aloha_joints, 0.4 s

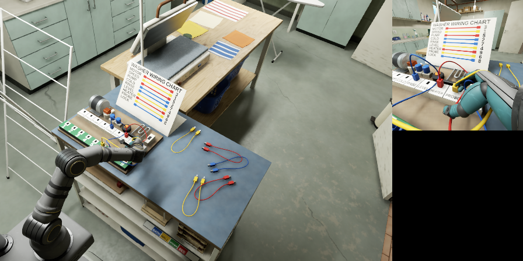R joints -8 40 -22 89 -91 -50 130, 619 73 992, 0 71 -70, 100 -2 -2, 49, tips 13 10 105, 17 76 105, 3 68 106. Torso joints 573. Base. Camera -72 -603 2156, 62 28 -73, 52 -84 12
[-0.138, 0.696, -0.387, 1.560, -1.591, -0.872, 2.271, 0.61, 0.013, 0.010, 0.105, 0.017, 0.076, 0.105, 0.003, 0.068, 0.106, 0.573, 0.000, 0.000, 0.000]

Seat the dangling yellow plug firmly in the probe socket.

[-0.132, 0.676, -0.387, 1.584, -1.575, -0.874, 2.245, 0.42, 0.013, 0.010, 0.105, 0.018, 0.056, 0.103, 0.003, 0.068, 0.105, 0.574, 0.000, 0.000, 0.000]
